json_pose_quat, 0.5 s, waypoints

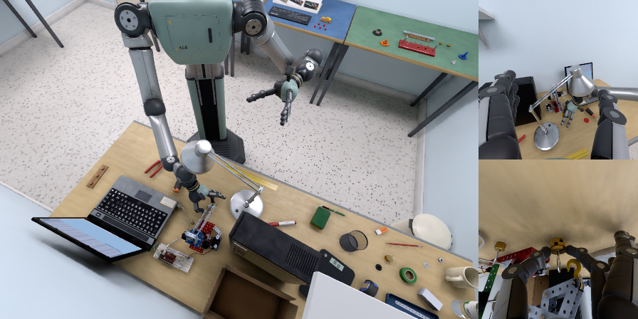R 685 -9 25, 42 34 -84, -63 77 0, 22, tips 0 -20 145, 23 90 139, 0 19 147, -23 90 139. L 482 247 494, 67 -73 -7, -74 -66 -13, 126, tips 0 76 145, 23 -74 147, 0 -74 147, -23 -74 147. Base. Camera 997 87 1073, -48 7 -88, 9 100 3
{"right": {"position": [0.685, -0.009, 0.025], "rotation": [0.263, -0.323, 0.904, 0.093], "gripper": 0.022, "thumb": [0.000, -0.020, 0.145], "index": [0.023, 0.090, 0.139], "middle": [0.000, 0.019, 0.147], "ring": [-0.023, 0.090, 0.139]}, "left": {"position": [0.482, 0.247, 0.494], "rotation": [0.232, 0.649, -0.339, 0.641], "gripper": 0.126, "thumb": [0.000, 0.076, 0.145], "index": [0.023, -0.074, 0.147], "middle": [0.000, -0.074, 0.147], "ring": [-0.023, -0.074, 0.147]}, "base": [0.000, 0.000, 0.000]}

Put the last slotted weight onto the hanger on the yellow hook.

{"right": {"position": [0.689, 0.005, 0.025], "gripper": 0.007, "thumb": [0.000, -0.016, 0.144], "index": [0.023, 0.091, 0.138], "middle": [0.000, 0.012, 0.145], "ring": [-0.023, 0.090, 0.138]}, "left": {"rotation": [0.231, 0.648, -0.339, 0.641]}}
